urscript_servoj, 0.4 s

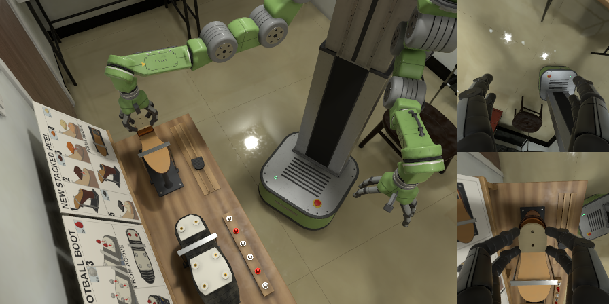R joints 29 34 44 22 137 124 -46, 583 -474 960, 0 0 -100, -90 45 0, 39, tips 18 -28 146, 18 27 146, -18 29 146, -18 -30 146. L joints 22 -40 94 62 68 -157 136, 398 325 987, 0 0 -100, 0 -100 0, 126, tips 18 74 147, 18 -74 147, -18 -74 147, -18 74 147. Torso joints 749. Base. Camera 971 230 1922, -41 -34 -85, -60 80 -3
servoj([0.5036, 0.5862, 0.7763, 0.3828, 2.3869, 2.1685, -0.7987]) # right
rq_move(177) # right
set_thumb([0.018, -0.028, 0.146]) # right
set_index([0.018, 0.027, 0.146]) # right
set_middle([-0.018, 0.029, 0.146]) # right
set_ring([-0.018, -0.030, 0.146]) # right
servoj([0.3860, -0.6900, 1.6428, 1.0744, 1.1820, -2.7378, 2.3661]) # left
rq_move(0) # left
set_thumb([0.018, 0.074, 0.147]) # left
set_index([0.018, -0.074, 0.147]) # left
set_middle([-0.018, -0.074, 0.147]) # left
set_ring([-0.018, 0.074, 0.147]) # left
set_torso([0.749])
set_base([0.000, 0.000, 0.0000])

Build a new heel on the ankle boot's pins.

servoj([0.5019, 0.5839, 0.7689, 0.3868, 2.3930, 2.1588, -0.7988]) # right
rq_move(207) # right
set_thumb([0.018, -0.017, 0.143]) # right
set_index([0.018, 0.011, 0.141]) # right
set_middle([-0.018, 0.010, 0.141]) # right
set_ring([-0.018, -0.010, 0.141]) # right
servoj([0.3857, -0.6890, 1.6427, 1.0734, 1.1818, -2.7378, 2.3663]) # left
